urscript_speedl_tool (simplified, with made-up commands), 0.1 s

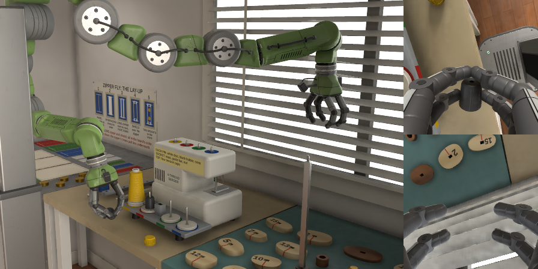R 367 274 1375, 7 99 7, -40 -4 92, 54, tips 18 -35 135, 18 35 134, -18 34 134, -18 -35 135. L -270 549 1353, 25 96 -9, -88 19 -43, 0, tips 18 6 144, 18 -6 143, -18 -19 147, -18 20 147. Base. Camera 606, 0 22 98, 100 -1 0

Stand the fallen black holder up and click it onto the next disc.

right: speedl(in_tool([0.004, 0.002, -0.002, 0.00, 0.00, 0.00]), a=5)
right: rq_move(147)
right: set_thumb([0.000, 0.000, 0.000])
right: set_index([0.000, 0.000, 0.000])
right: set_middle([0.000, 0.000, 0.000])
right: set_ring([0.000, 0.000, 0.000])
left: speedl(in_tool([-0.013, -0.049, -0.012, 0.71, 0.84, -0.78]), a=5)
left: rq_move(242)
left: set_thumb([0.000, 0.025, 0.004])
left: set_index([0.000, -0.035, 0.006])
left: set_middle([0.000, -0.030, 0.010])
left: set_ring([0.000, 0.035, 0.010])
set_base([0.000, 0.000, 0.00])
